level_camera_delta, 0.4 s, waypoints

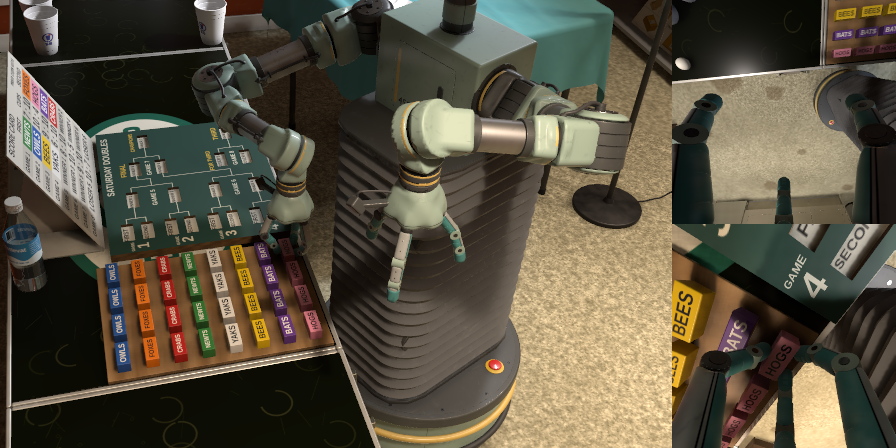R -42 1198 1398, -1 100 -1, 96 1 27, 28, tips 0 -25 146, 17 12 145, -17 11 145. L 153 885 1012, 0 100 0, -65 0 76, 142, tips 0 82 147, 71 -41 147, -71 -41 147. Base. Camera 1928, 3 63 78, 100 -5 0

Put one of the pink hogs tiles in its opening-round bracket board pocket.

R489472504500500499483t500507498i498496500m502496500 L500500500500500500500 B500500500
